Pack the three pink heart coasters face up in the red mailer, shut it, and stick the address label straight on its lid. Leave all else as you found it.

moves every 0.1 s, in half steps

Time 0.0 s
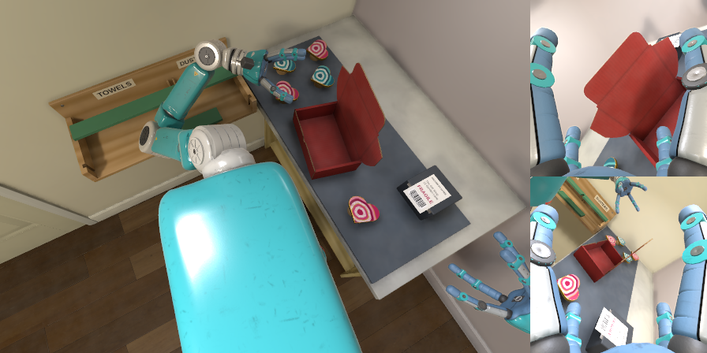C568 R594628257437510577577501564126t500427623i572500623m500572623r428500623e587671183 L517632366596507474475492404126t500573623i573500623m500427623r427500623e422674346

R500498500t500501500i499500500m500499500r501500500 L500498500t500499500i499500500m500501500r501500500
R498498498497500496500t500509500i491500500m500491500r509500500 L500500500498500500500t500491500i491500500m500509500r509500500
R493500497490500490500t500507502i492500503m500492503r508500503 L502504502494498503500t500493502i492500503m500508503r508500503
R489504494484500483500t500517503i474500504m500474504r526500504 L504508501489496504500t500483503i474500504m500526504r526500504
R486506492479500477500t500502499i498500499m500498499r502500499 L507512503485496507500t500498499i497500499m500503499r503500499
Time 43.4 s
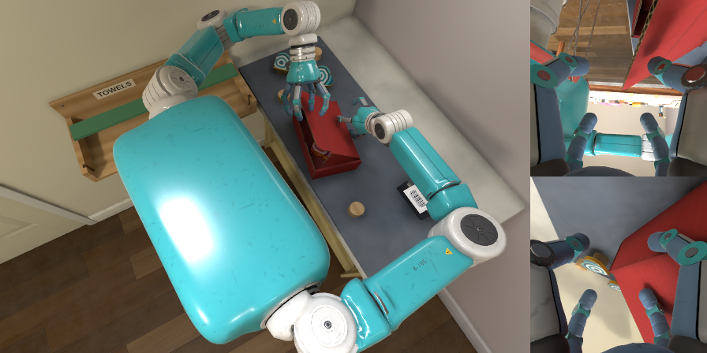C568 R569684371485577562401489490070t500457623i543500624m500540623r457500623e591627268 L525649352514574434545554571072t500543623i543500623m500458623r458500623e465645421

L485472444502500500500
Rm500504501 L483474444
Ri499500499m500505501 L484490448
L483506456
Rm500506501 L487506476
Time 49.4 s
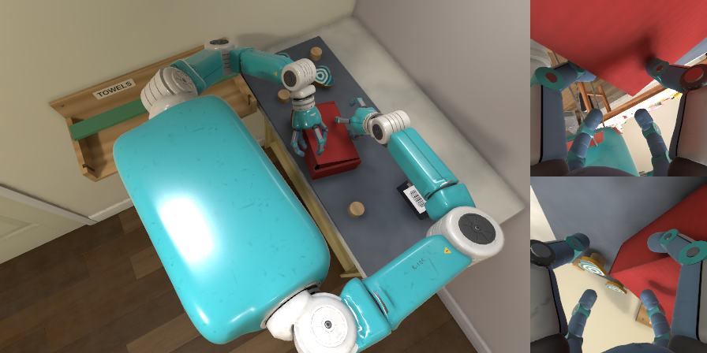C568 R568685371485577562401489489073t500457623i543500623m500543623r457500623e590627269 L533678341525574438586512549056t500539623i533500622m500469621r469500621e464663413

Lt500501500m500490501r490500501
L495500497t500503500
Lt500503501
R500490500t500507500i494500500m500493500r507500500 L496502499
R500468500501500496500t500504500i498500500m500498500r502500500 L491508498
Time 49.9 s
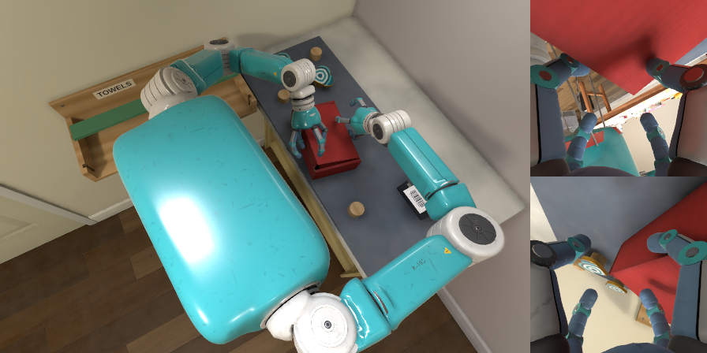C568 R568684371485577562401490489067t500460623i541500623m500540623r460500623e590627268 L532678341525574438586513549070t500542623i542500623m500458623r458500623e464663413

R504440499504500491500t500505499i492500499m500493499r508500499 L489516496t500503500
R509418494504500487500t500509498i485500497m500486497r514500497 L491520496498500502500
R514416479504498481500t500512498i481500496m500481496r518500496 L493524497
R520442447506498477500t500503501i498500501m500498501r502500501 L496526499
R525472420507498474500t500499501i501500501m500501501r499500501 L496524499
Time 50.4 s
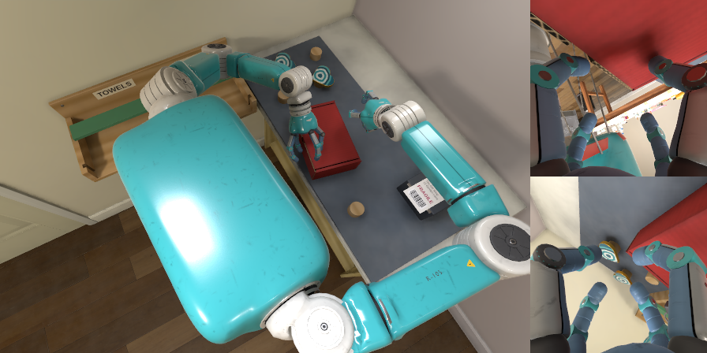C568 R572666363497575566401507488045t500470622i528500621m500527622r473500621e594615262 L531684340525574437586513549073t500544623i543500623m500458623r457500623e461666412

R529498407507498474500t500498502i506500503m500506503r494500503
R527512405506498477500m500503501r497500501 L494496501
R526518403506500478500i502500501 L491476506
R527518405506498478500 L493450518499498504500t500499500
R526518403506498477500 L500430535499496506500
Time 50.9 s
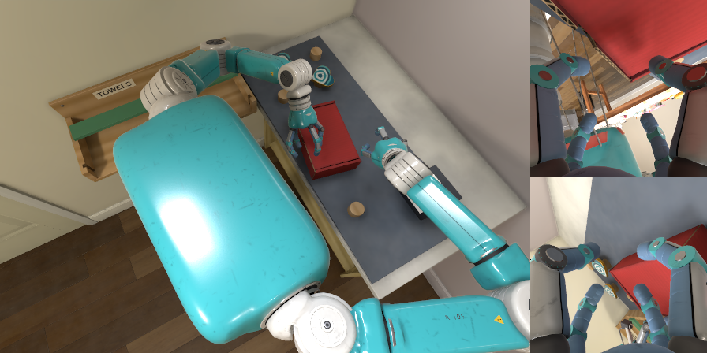C568 R580670337513570571405530488050t500469623i532500623m500531623r469500623e600615237 L530678343524574437585515550073t500544623i543500623m500458623r457500623e461663414

R526518403506498477500 L516432552502496508500
R527518405506498477500 L537456566502494510500t500499500
R529520407506500477500 L553478575500490512500
R531526407506500478500 L558486580501490514500
R534534412504498481500 L558486580501490514500
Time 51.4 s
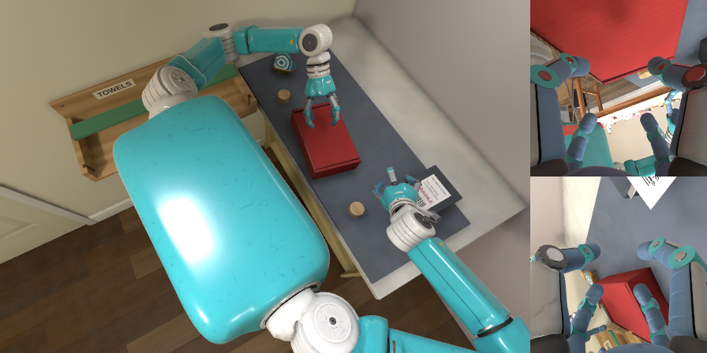C568 R587675313525562574413548489050t500469623i532500623m500531623r469500623e597620209 L541670361520577440580522555072t500543623i543500623m500457623r457500623e467653417

R538546423505498483500 L558486579501490514500
R537552438503500485500 L553488573502492512500
R532548453502500489500 L544490559502494510500
R523532469503500493500 L530492539502494508500
R511514486 L512496518
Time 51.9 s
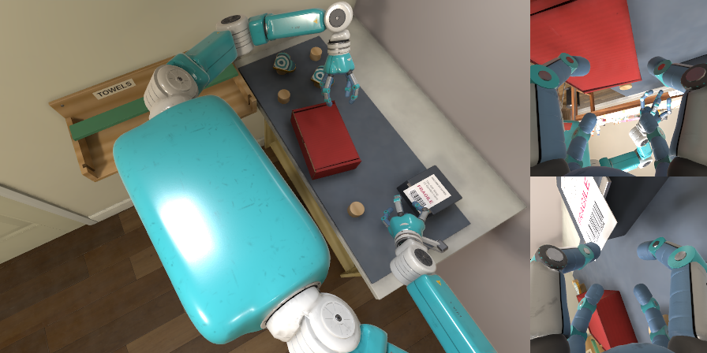C568 R597688298532556576420559490050t500469623i532500623m500532623r469500623e590626193 L555668379516580441573531561072t500543623i543500623m500457623r457500623e477645416

hold
L498498500
hold
hold
R508492509498498500500t500503500i497500500m500498500r502500500e506490511 L500498500t500497500i498500500m500502500r502500500
R519490515t500506500i495500500m500495500r504500500e510484519 L502498500t500489500i489500500m500511500r511500500
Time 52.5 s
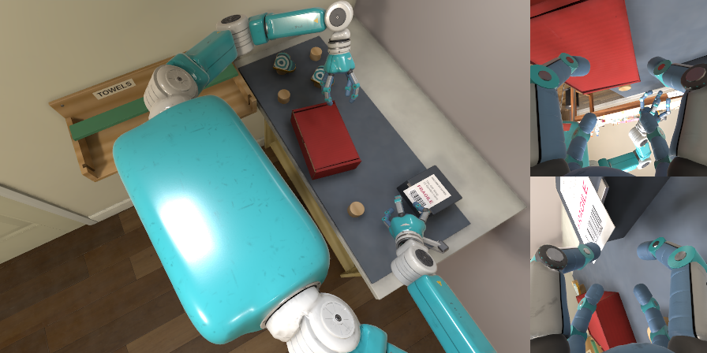C568 R598687298531557576420558489049t500469623i531500623m500531623r469500623e591626193 L555668379516580442573530562071t500542623i542500623m500458623r458500623e477645416

R526492517i495500500r504500500 L504500499500502500500t500488500i488500500m500512500r512500500
R527494515t500506500i495500500m500495500r504500500 Lt500488500i488500500m500512500r512500500
R527496513t500506500i495500500m500495500r504500500 Lt500498499i497500499m500503499r503500499
R523496512t500506500i495500500m500495500r504500500 Lt500494498i491500498m500508498r509500498
R511496506503502504500t500506500i495500500m500495500r504500500 Lt500499500i499500500m500501500r501500500
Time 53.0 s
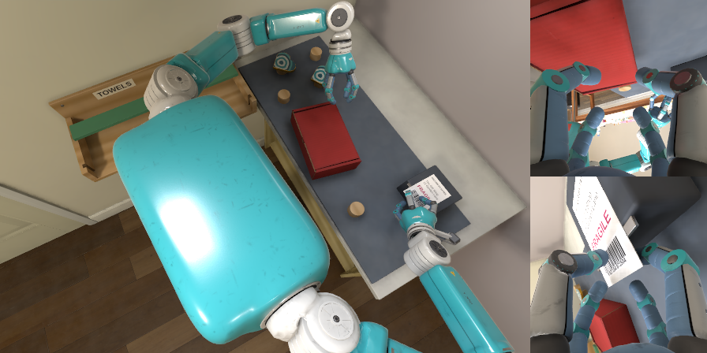C568 R605687303531557576420558489032t500479623i524500623m500524623r475500623e593624198 L555668379516580442573530561045t500529622i529500622m500470622r471500622e478645416

R504496501503506507500t500506500i495500500m500495500r504500500 L498496498t500496499i495500499m500505499r505500499
R502496500504510511500t500506500i495500500m500495500r504500500 Lt500500501i500500501m500500501r500500501
R500494500507512515500t500506500i494500500m500495500r505500500 Lt500499500i498500500m500502500r502500500
R500494500508514519500t500506500i494500500m500495500r505500500 Lt500496499i493500498m500507498r507500498
R500494498508514519500t500506500i494500500m500495500r505500500 Lt500499500i499500500m500501500r501500500
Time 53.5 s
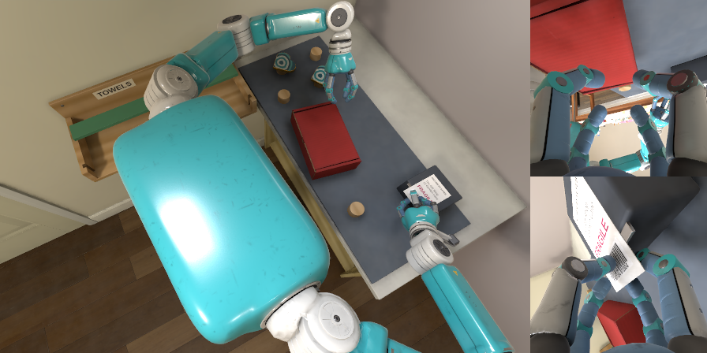C568 R606686303531557576412548499016t500488624i516500624m500517623r481500623e593625197 L555668379516580442573530561037t500526622i525500622m500475622r475500622e478645416

R500494500508514519500t500506500i494500500m500495500r505500500 Lt500497499i495500499m500505499r505500499
R500496500508514519500t500507499i494500500m500494500r505500500 Lt500502502i504500502m500497502r496500502
R500496500508514519500t500508498i494500499m500494499r505500500 Lt500502501
R502498502507512517500i494500499m500493499r505500500
R502500502505510513500i498500500m500492499r505500500
